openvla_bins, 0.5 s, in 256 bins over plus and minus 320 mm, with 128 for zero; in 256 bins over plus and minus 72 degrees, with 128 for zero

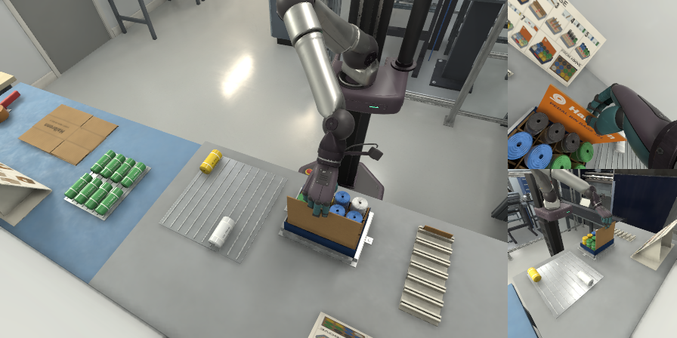R 187 113 833, 7 67 74, -42 69 -59, 0, tips 15 40 123, 23 53 125, 5 52 125, -10 40 59, -20 38 54. Base. Camera 955, -11 -62 -78

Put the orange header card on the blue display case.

129 133 135 128 128 128 0 128 128 128 128 128 128 128 128 128 128 128 128 128 128 128 128 128 128
